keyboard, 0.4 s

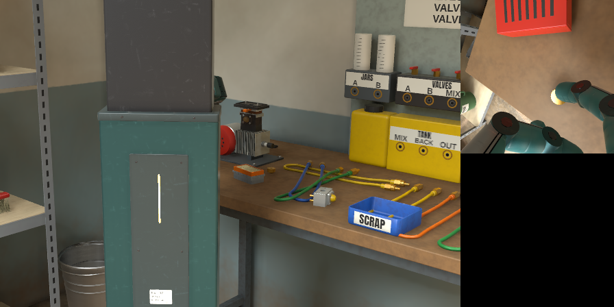R -158 430 1807, -30 90 32, 63 44 -64, 43, tips 0 30 106, 26 15 154, -26 15 154. Base. Camera 505, 0 24 97, 100 -1 0

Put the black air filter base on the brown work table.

> r8 w1 k5 q5 l6 x1 index -1 0 -1 middle 1 0 -1
